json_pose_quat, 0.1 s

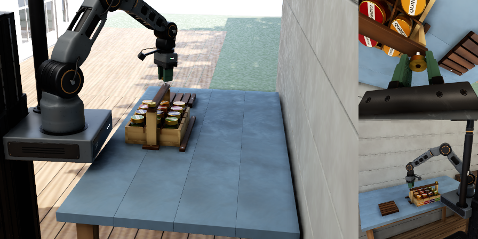R 354 406 982, 0 0 -100, -61 79 0, 28. Base. Camera 562 -1474 1492, -8 94 -34, 100 8 1
{"arm": {"position": [0.354, 0.406, 0.982], "rotation": [0.002, 0.325, -0.946, 0.001], "gripper": 0.028}, "base": [0.000, 0.000, 0.000]}

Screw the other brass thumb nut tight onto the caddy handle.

{"arm": {"position": [0.356, 0.406, 0.978], "gripper": 0.020}}
